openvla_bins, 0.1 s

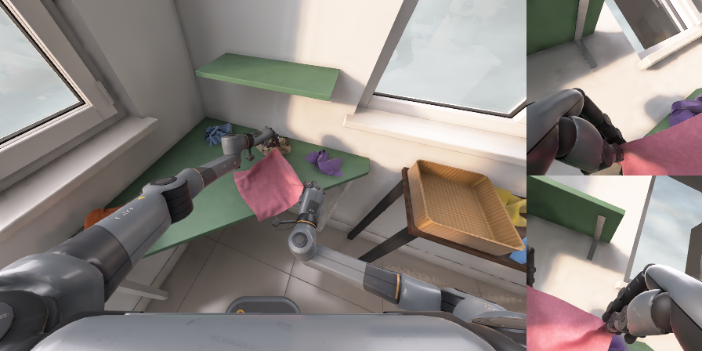R 159 44 656, 9 -31 95, 43 -85 -32, 0, tips 16 49 123, 24 55 126, 6 50 125, -13 48 121. L 59 -144 807, 58 27 77, -59 79 17, 0, tips 15 -43 123, 24 -51 125, 6 -51 127, -13 -47 121. Base. Head 0 50. Camera 1407, 0 -64 -77

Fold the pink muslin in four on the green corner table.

126 127 125 128 128 128 0 128 128 128 128 128 128 128 128 128 128 128 128 127 127 126 128 128 128 0 128 128 128 128 128 128 128 128 128 128 128 128 128 128 128 128 128
